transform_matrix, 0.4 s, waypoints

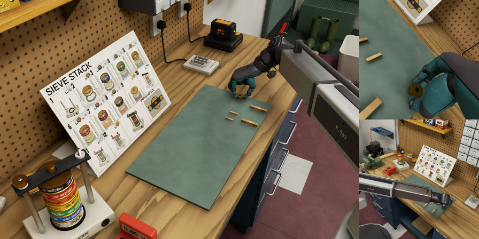R 623 -451 26, 0 1 -100, 93 37 0, 23, tips 15 28 122, 24 66 123, 7 66 123, -9 30 75, -17 31 66. Base. Camera 166 541 794, 46 -62 -64, -80 -60 0
matrix: -0.372 0.928 -0.005 0.623 0.928 0.372 0.006 -0.451 0.008 -0.002 -1.000 0.026; gripper: 0.023; thumb: 0.015 0.028 0.122; index: 0.024 0.066 0.123; middle: 0.007 0.066 0.123; ring: -0.009 0.030 0.075; little: -0.017 0.031 0.066
base: 0.000 0.000 0.000

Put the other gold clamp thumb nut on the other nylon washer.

matrix: -0.364 0.931 0.000 0.623 0.931 0.364 0.000 -0.451 0.000 -0.001 -1.000 0.032; gripper: 0.009; thumb: 0.016 0.036 0.119; index: 0.024 0.061 0.122; middle: 0.007 0.062 0.122; ring: -0.009 0.029 0.070; little: -0.016 0.031 0.060
base: 0.000 0.001 0.000
